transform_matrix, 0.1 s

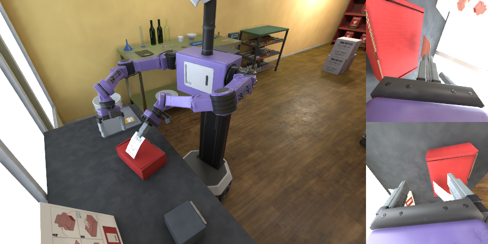R 610 -160 183, 18 25 -95, -98 8 -17, 94. L 539 -40 175, 81 -5 -58, 58 -4 82, 0. Base. Camera 908 563 763, -60 -52 -61, -65 76 -2
right matrix: -0.038 -0.983 0.181 0.610 -0.965 0.083 0.249 -0.160 -0.260 -0.166 -0.951 0.183; gripper: 0.094
left matrix: 0.067 0.577 0.814 0.539 0.998 -0.043 -0.051 -0.040 0.006 0.816 -0.579 0.175; gripper: 0.000
base: 0.000 0.000 0.000

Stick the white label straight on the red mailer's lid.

right matrix: -0.039 -0.983 0.182 0.610 -0.965 0.084 0.247 -0.159 -0.258 -0.166 -0.952 0.184
left matrix: 0.050 0.579 0.814 0.533 0.999 -0.027 -0.042 -0.068 -0.003 0.815 -0.579 0.174
